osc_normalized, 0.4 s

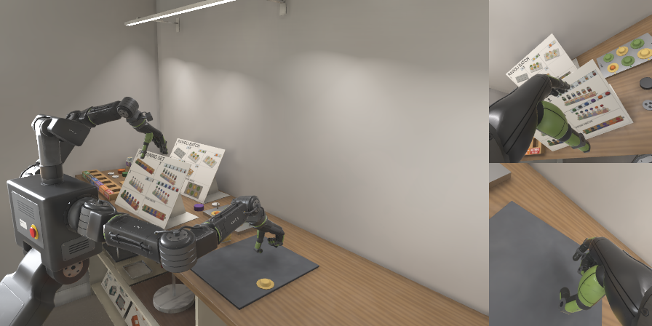R 476 -562 48, 1 0 -100, 95 -31 1, 36, tips 15 12 111, 15 82 112, 6 44 74, -10 40 66, -22 39 59. L 426 -13 317, 0 0 -100, -100 0 0, 96, tips 15 12 123, 21 -106 124, 4 -106 125, -13 -107 122, -28 -104 102. Base. Camera -457 -1135 645, 78 58 -25, 60 -80 3

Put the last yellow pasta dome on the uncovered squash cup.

[-0.525, -0.309, -0.005, -0.004, 0.003, -0.085, 0.26, 0.000, 0.000, 0.000, 0.000, 0.000, 0.000, 0.000, 0.000, 0.000, 0.000, 0.000, 0.000, 0.000, 0.000, 0.000, -0.002, 0.001, 0.001, 0.000, 0.000, 0.000, -1.00, 0.000, 0.000, 0.000, 0.000, 0.000, 0.000, 0.000, 0.000, 0.000, 0.000, 0.000, 0.000, 0.000, 0.000, 0.000, 0.000, 0.000, 0.000]
